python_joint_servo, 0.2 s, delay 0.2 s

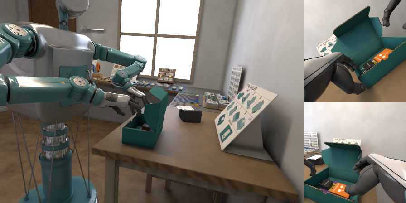R joints 59 60 -75 128 7 -36 107, 483 -100 935, 22 67 -71, 96 -1 29, 52, tips 15 13 124, 22 80 125, 4 81 125. L joints 87 41 -110 133 12 -79 111, 455 99 878, 23 -18 -96, -97 0 -23, 52, tips 15 -14 124, 21 -80 125, 4 -82 126. Torso joints 275. Base. Camera 746 -730 1152, -26 94 -23, 96 28 8
right.servo_j([1.022, 1.039, -1.314, 2.242, 0.122, -0.633, 1.871])
right.gripper.move(0.052)
right.move_thumb(0.015, 0.013, 0.124)
right.move_index(0.022, 0.080, 0.125)
right.move_middle(0.004, 0.081, 0.125)
left.servo_j([1.523, 0.713, -1.915, 2.313, 0.212, -1.371, 1.935])
left.gripper.move(0.052)
left.move_thumb(0.015, -0.014, 0.124)
left.move_index(0.021, -0.080, 0.125)
left.move_middle(0.004, -0.082, 0.126)
torso.move(0.275)
base.move(0.000, 0.000, 0.000)

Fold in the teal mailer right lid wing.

right.servo_j([1.266, 1.061, -1.449, 2.370, 0.445, -0.990, 1.692])
right.move_thumb(0.014, 0.014, 0.124)
right.move_middle(0.004, 0.080, 0.125)
left.servo_j([1.522, 0.714, -1.917, 2.304, 0.233, -1.355, 1.931])
left.gripper.move(0.050)
left.move_index(0.021, -0.081, 0.125)
left.move_middle(0.003, -0.077, 0.125)
torso.move(0.273)
